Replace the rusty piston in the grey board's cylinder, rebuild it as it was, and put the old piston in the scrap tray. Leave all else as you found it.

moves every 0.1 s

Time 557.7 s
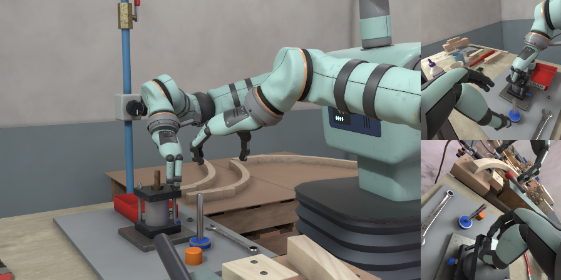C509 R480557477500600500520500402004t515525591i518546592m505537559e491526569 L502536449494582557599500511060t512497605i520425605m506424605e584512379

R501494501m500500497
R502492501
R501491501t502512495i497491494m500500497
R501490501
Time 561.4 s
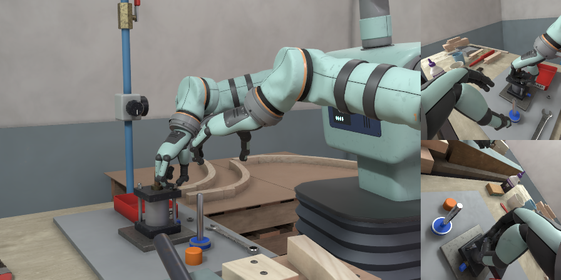C509 R480557477500600501439501421006t514523590i515547592m505537562e490522570 L503536449494582557599500511060t512497605i520425605m506424605e584512379

R501499501499472500500t500505499i501496497m500500498
R501499501500468500500t500508497i501494495m500500497
R501499501500466500500t501509496i502492495
R500499500499466500500t500509496i502490495m500500497
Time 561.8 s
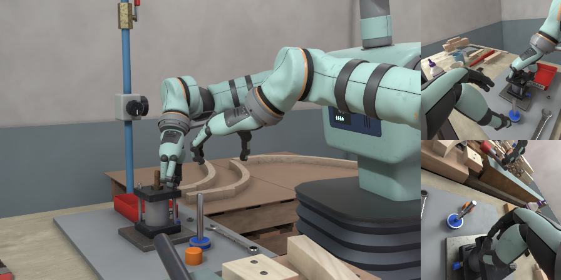C509 R480557477500600501485501401004t515525591i516547592m505537560e491523572 L503536450494582557599500511060t512497605i520425605m506424605e584512379

R500499500499466500500m500500497e501508489
R501499500500466500500t500509496
R501499500500469500500m500500497
R500499500499474500500
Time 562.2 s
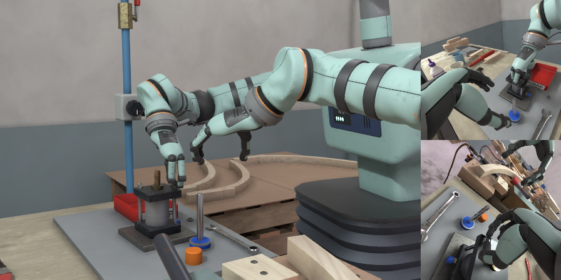C509 R480557477500600500533500406004t515525591i518546592m505537556e491525566 L503536450494582557599500511060t512497605i520425605m506424605e584512379

R500498500500485500500
R500496500t501510495m500500498
R500494500500499500500
R500492500
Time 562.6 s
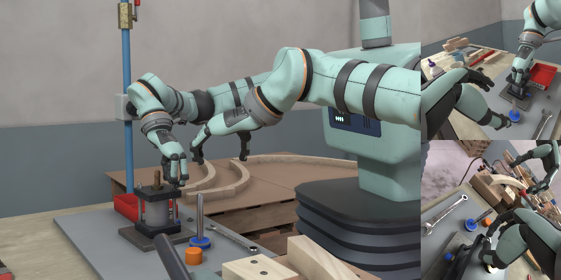C509 R480556476500600500546500411003t515525591i518546592m506537554e491524564 L502536450494582557599500511060t512497605i520425605m506424605e584512379

R501491500
R501490501m500501499
R501493502t500507498i500494497
hold
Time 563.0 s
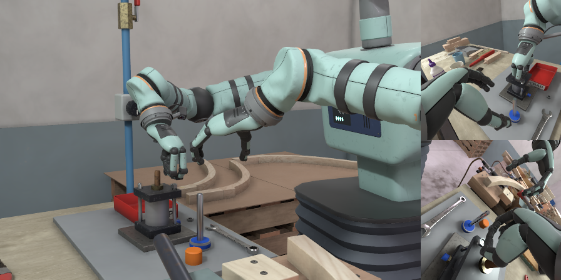C509 R480553476499600500546500411000t515531588i517540589m505537553e490522564 L503536449494582557599500511060t512497605i520425605m506424605e584512379

R501499501t501507498i501494497
Rt501508497
hold
hold
Rt501503499i500500499m500500502
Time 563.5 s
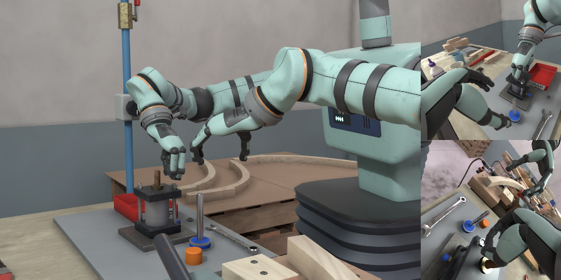C509 R480553476500600500546500411000t515532589i516540590m506538553e490522564 L503536449494582557599500511060t512497605i520425605m506424605e584512379

Rt500495501i499510501m500499504
Rt500490502i498516501m500499508
Ri498513501m500499507
Rt500494501
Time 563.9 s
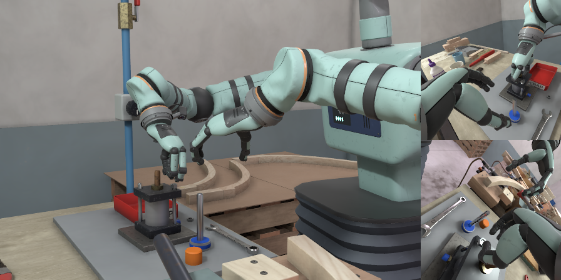C509 R480553476500600500546500411009t515524591i515555591m506536560e490522564 L503536449494582557599500511060t512497605i520425605m506424605e584512379

Rt500498499m500500503
Rt500500499
R501499501
R501502501
R501506501
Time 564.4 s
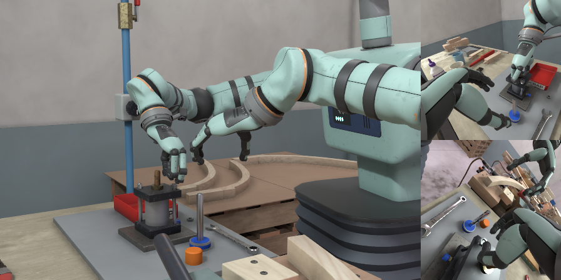C509 R480555476500600500546500411010t515523590i514556591m506536563e490523564 L503536449494582557599500511060t512497605i520425605m506424605e584512379

R501507502
R501506502
hold
hold
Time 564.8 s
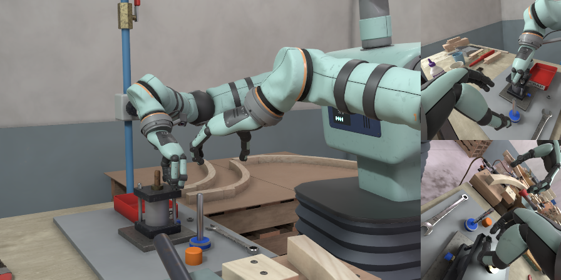C509 R480557477500600500546500411010t514523590i514556591m506536563e491524564 L503536450494582557599500511060t512497605i520425605m506424605e584512379

R500498501500516500500
R500498501500532500500
R501498502500541500500
R501498502500545500500i500497500e500495515
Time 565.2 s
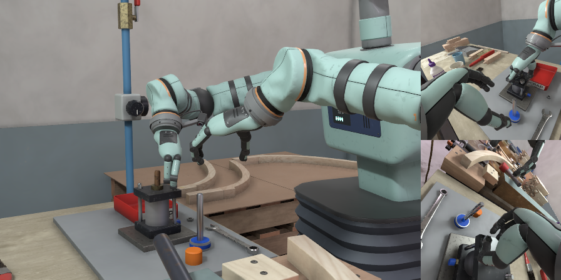C509 R480557477500600501499501400010t514523590i514556591m506536563e491523570 L503536450494582557599500511060t512497605i520425605m506424605e584512379

R501499502499543500500i501495500
R501500501499536500500
R500499500499521500500i501495500
Ri500495500
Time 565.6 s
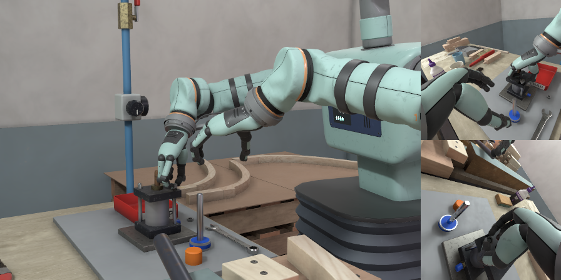C509 R480557477500600500457500410007t514523590i515550591m506536563e490521572 L503536449494582557599500511060t512497605i520425605m506424605e584512379

R501498501500501500500i500495500
R501498502500499500500i500495500
R501498501500489500500i500499500
R501499501500478500500t500504499i501497498m500500499
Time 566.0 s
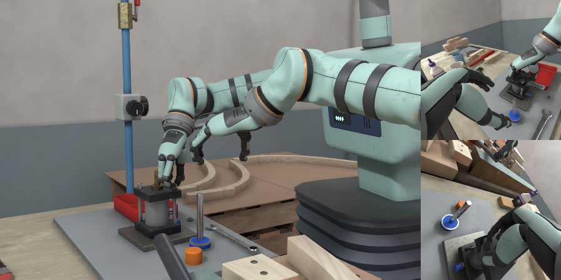C509 R480557477500600500468500405006t515523590i515547592m506536563e490521572 L503536449494582557599500511060t512497605i520425605m506424605e584512379

R501499501500471500500t500507498i501494496m500500497
R501499501500467500500t501509497i502492495
R501499501500466500500m500500497
R501499500499465500500m500500497
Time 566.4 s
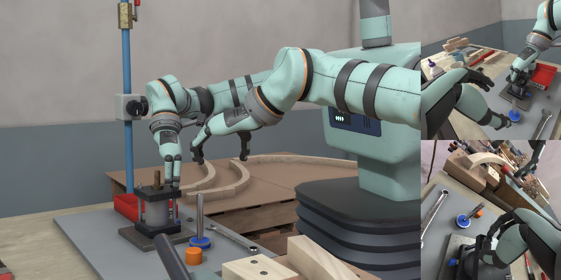C509 R480557477500600500510500400003t515526590i517547592m506536560e491522571 L503536450494582557599500511060t512497605i520425605m506424605e584512379

R502499500499465500500
R502499500500466500500i500492495m500500497
R502499500500469500500
R502498500500474500500
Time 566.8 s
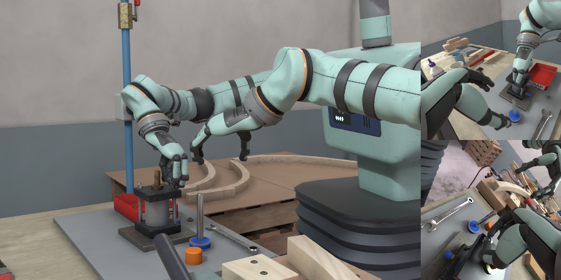C509 R480557477501600499561499421004t515526590i516547591m506536556e490523562 L503536450494582557599500511060t512497605i520425605m506424605e584512379

R501497500500484501500m500500498
R501496500
R501495501
R501493501t500508496m500501498
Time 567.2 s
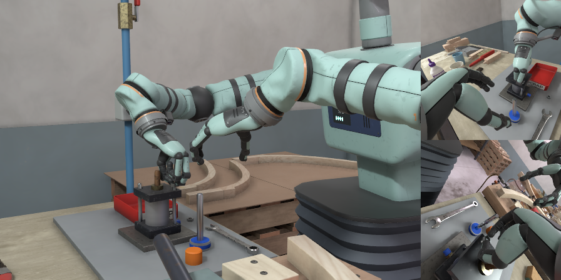C509 R480556476500600499568499427004t516525591i516547591m506536554e490521558 L503536450494582557599500511060t512497605i520425605m506424605e584512379

R501491501
R501491501
hold
hold
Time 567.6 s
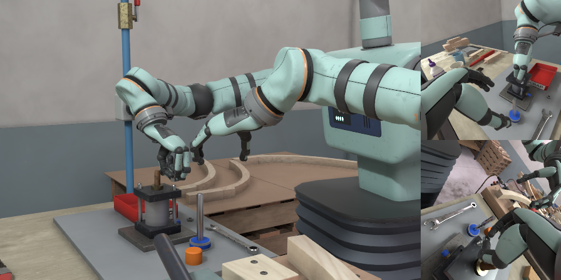C509 R480553476500600500568500427004t516525591i516547591m506537553e490520558 L503536449494582557599500511060t512497605i520425605m506424605e584512379

hold
R508489502t499507496i501494497
R515482503501501500500
R514486506501508499500t499506496
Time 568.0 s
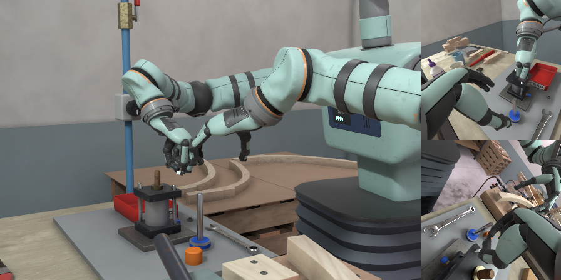C509 R484549477500600501566501425004t515526590i515547592m506537553e489518560 L503536449494582557599500511060t512497605i520425605m506424605e584512379

R509493510500514499500t500505497i501495497
R507498514499517500500
R507501515499518500500
R506502516500518500500
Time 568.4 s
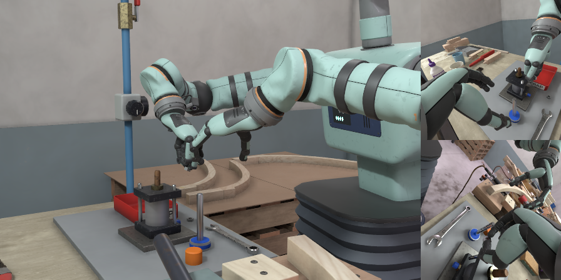C509 R487549482500600500544500410004t515526590i515547592m506537553e490518571 L503536450494582557599500511060t512497605i520425605m506424605e584512379

R506501515500518499500
R507501514500517499500
R507501515500517500500e504502521
R506503514500518500500
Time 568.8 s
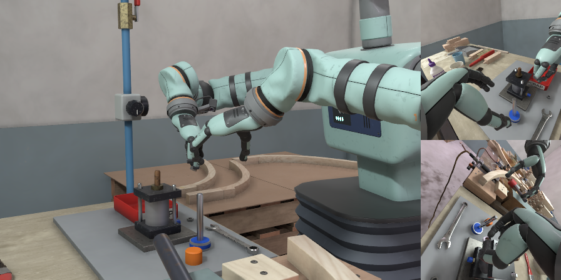C509 R490550489500600500518500402004t515526590i515547592m506537553e491518582 L503536450494582557599500511060t512497605i520425605m506424605e584512379

R506503513500518499500
R506504512500517499500
R505505511501517500500
R505508511501517500500t500504497
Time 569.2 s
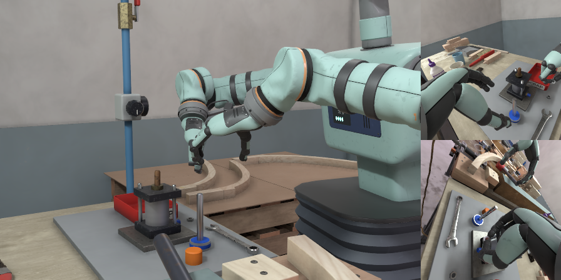C509 R492553493500600500492500400004t515526590i515547592m506537553e493518589 L503536450494582557599500511060t512497605i520425605m506424605e584512379

R506513511500515500500
R505528510500509500500
R504542509t500503498i501495497
R502549506t499501499i500497499
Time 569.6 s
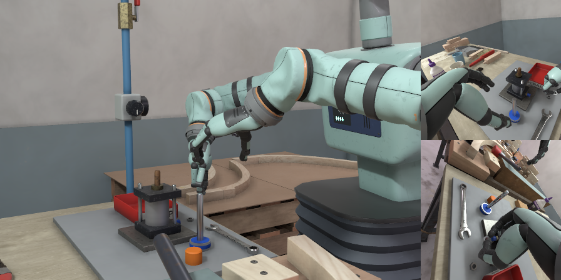C509 R493568497501600500480500402004t515526590i515547592m506537553e497525594 L503536450494582557599500511060t512497605i520425605m506424605e584512379

R501548502t499500499i500498499m500500501
R501536501m500500502
R502521501t500501499i501497498
R502510501
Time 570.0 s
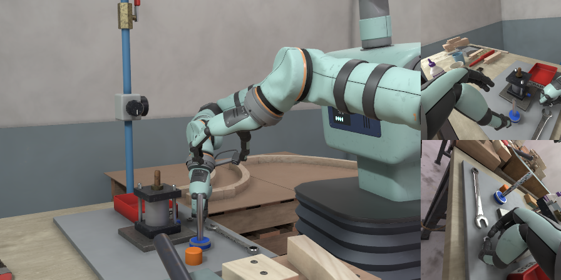C509 R493581497501600500481500402004t514526590i515547592m506537554e501535594 L502536450494582557599500511060t512497605i520425605m506424605e584512379

R501505500
Rt500502499i500497499m500500501
Rt500502499i500496499
Rt500503499i500495498
R500501501i501494498m500500499
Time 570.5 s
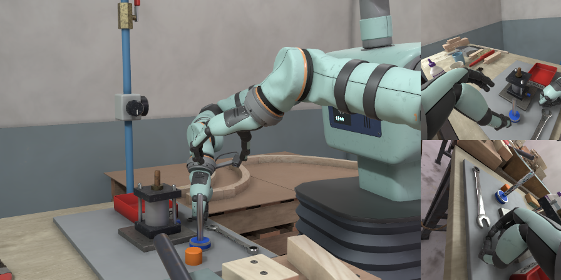C509 R494583497501600500481500402004t514526590i515548592m506537555e501536594 L503536450494582557599500511060t512497605i520425605m506424605e584512379

R500499500t500504498i501494497m500500498
hold
hold
R501499501
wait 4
Rm500501499
Rt500502500i500497499
Rt500499500i500500501m500499500
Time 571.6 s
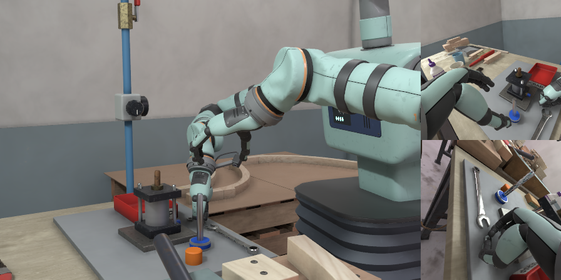C509 R494582497501600500481500402004t514526590i515548592m506538553e501536594 L503536450494582557599500511060t512497605i520425605m506424605e584512379

Ri500501500m500499501
Rt500498500i500502500
Rt500497500i500503499
R500498500t500496501i500504500
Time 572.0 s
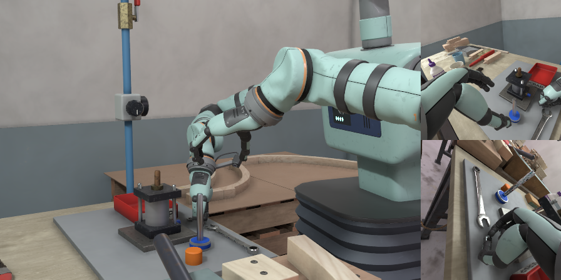C509 R494583497501600500481500402006t514524590i515550592m506537554e501536594 L503536450494582557599500511060t512497605i520425605m506424605e584512379

Rt500496500i499507499m500500503
Rt500499501m500500505
Rt500501500m500499506
Rm500500505 Li500499500m500499500
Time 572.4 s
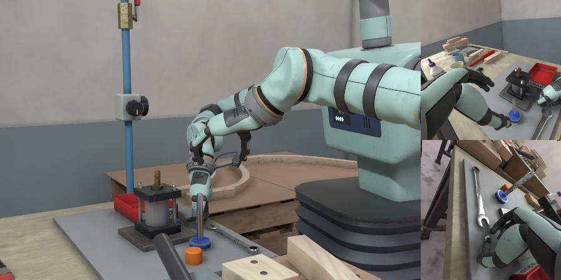C509 R494583497501600500481500402012t514522590i514556591m506537558e501536594 L503536450494582557599500511060t512497605i520425605m506424605e584512379

R501496501t500501500m500500504 L499499503499502501500
R501491501 L495499506497505501500t500501500i500498500
R500477501500502500500 L491499510495509502500t500502500m500498500
R500460501500506500500 L487499514493513503500
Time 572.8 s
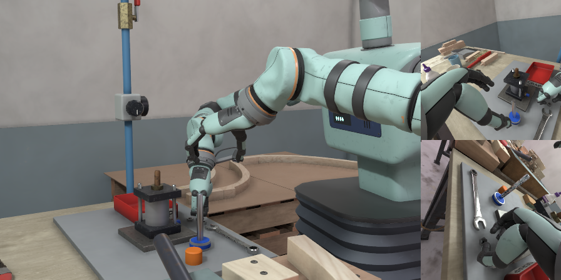C509 R494580497501600500480500402011t514523590i514556591m506537562e500533594 L501536451496584555600502505062t512498605i520423605m506424605e580514380

R500449501500509500500 L485500515492514504500t500503500i500498500m500497500
R500446501500511500500t500499500i500501500 L485499515492514504500t500501500m500499500
R493448504499511499500t500498500 L486499515492515504500t500503500i500497500m500497500
R483451509498510497500t500499500 L486500516492515504500t500501500m500499500
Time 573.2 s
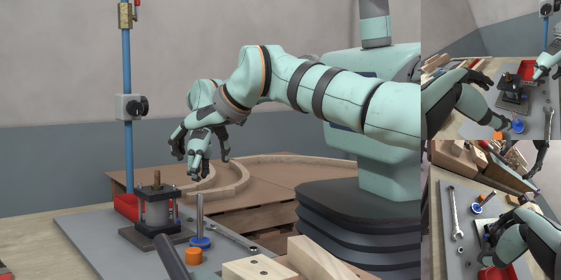C509 R492556498501600499464499407012t514522590i514557591m506537562e495519594 L494537458503590543598507480067t512501605i521421605m506421605e568516385

R471462515497509493500t500496500i500504500 L486500516492514504500t500503500i499497500m500497500
R460473520496507491500t500498500i500501500 L486500516492514504500t501501500i499499500
R454480523495506490500t499494500i499506500 L486500516492514504500t501503500i500497500m500496500
R452484523495506490500t499496500i499502500 L486499515492514504500t500501500i500499500m500499500
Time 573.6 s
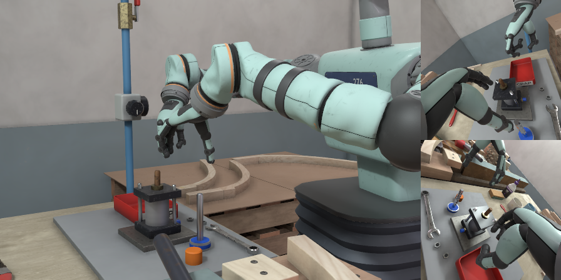C509 R476543506513599493454500411017t514519590i514560591m506537562e497510601 L487538464506595531590508458073t513503605i520418605m506418605e557517391

R458487520496505492500t499494500i499506500 L486499515492514504500t500504500i500497500m500497500
R469490516497504494500 L486500515492514504500t500502500m500499500
R481493510498503497500 L487500515492514504500t500503499i500497500m500496500
R493496504499501499500t500499500 L487499514492514505500t500501500i500499500m500499500
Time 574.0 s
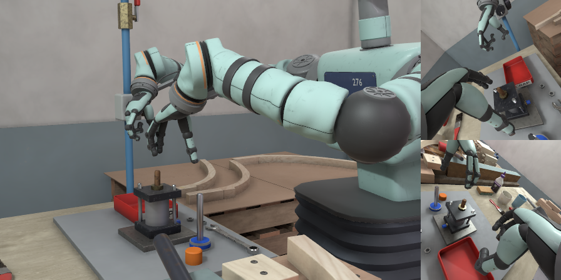C509 R461538513522597486448500414025t513513590i513565591m506537562e498509602 L480538471506598518578507438079t513506605i520415605m506415605e547516399

L487499514492515505500t500503499i500497500m500496500
L487500515492515504500t500501500i500499500m499500500
L488503514492513504500t500503499i500497499m500496500
L489507513493512504500m500497500
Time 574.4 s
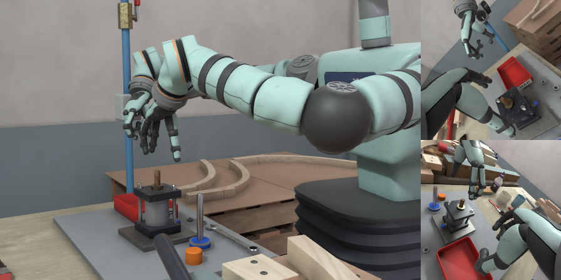C509 R461538513523596486448500414026t513513590i513566591m506537562e498509602 L474539477502600505562502422081t513509604i520413605m505413605e539515408

L493513509495509503500
L497520504498504501500
L500518500
hold
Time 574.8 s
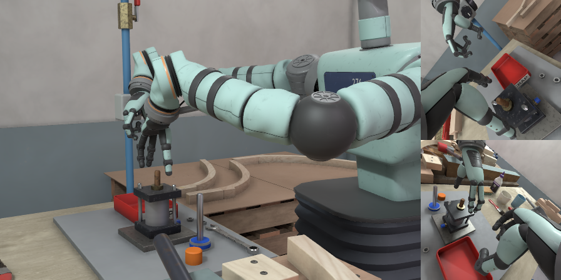C509 R461538513522596486448500414026t513513590i513566591m506537562e498509602 L471547479500600500555500417081t513510603i520412605m506410605e537519412

hold
L502498500
hold
hold
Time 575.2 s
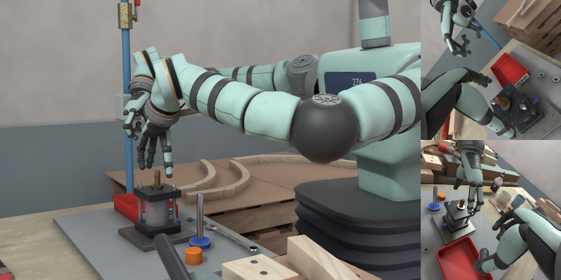C509 R461538513522596486448500414026t513513590i513566591m506537562e498509602 L472547479500600500556500417081t513510603i520412605m506410605e537519412

hold
R502498498 L502499498
hold
R502499498
hold
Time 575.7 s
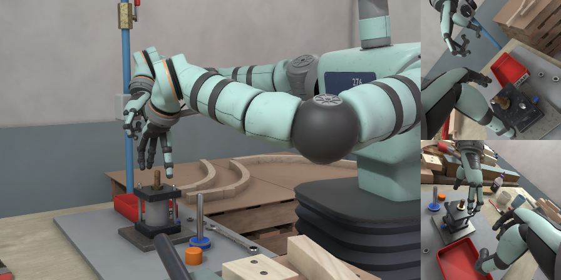C509 R461538512522596486448500414026t513513590i513566591m506537562e498509602 L472548479500600500556500417081t513510603i520412605m506410605e537519412

L501498500
R501498500500501500500 L501500500
R501498500500503499500 L501509500
R501498500499506499500 L501519500
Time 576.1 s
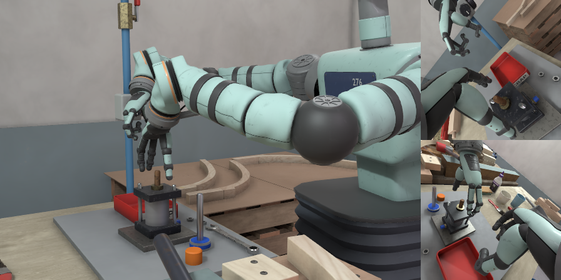C509 R461538513523596486447500415026t513513590i513566591m506537562e498509602 L472549479500600500556500417081t513510603i520412605m506410605e537520412

R501499500498510498500 L501522500
R502499501498512498500 L500520500
R502498501498512498500 L501511500
R501498500498512497500 L502502500
